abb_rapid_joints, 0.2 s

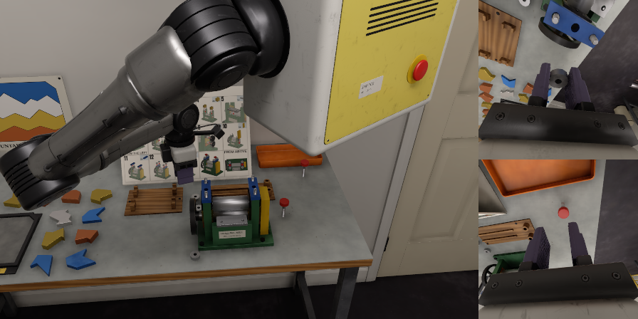R joints 63 59 -106 114 58 -61 -84, 369 -299 188, 0 0 -100, -52 -86 0, 30. L joints 39 43 -79 124 45 -89 151, 321 156 214, 1 0 -100, -96 28 -1, 24. Torso joints 702. Base. Camera -422 521 830, 66 -48 -57, -59 -81 -1
T_ROB_R: MoveAbsJ [62.6,59.1,-106.3,113.8,57.6,-61.5,-83.5], vmax, fine, tool0;
T_ROB_R: g_MoveTo 29.6;
T_ROB_L: MoveAbsJ [38.7,43.3,-79.1,124.2,45.1,-88.8,151.4], vmax, fine, tool0;
T_ROB_L: g_MoveTo 24.2;
Set_torso [702.5];
Set_base [0.0,0.0,0.0];

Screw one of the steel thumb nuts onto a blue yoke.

T_ROB_L: MoveAbsJ [36.0,40.2,-81.4,128.7,41.1,-92.9,157.6], vmax, fine, tool0;
T_ROB_L: g_MoveTo 0.0;
Set_base [0.0,-0.2,0.0];
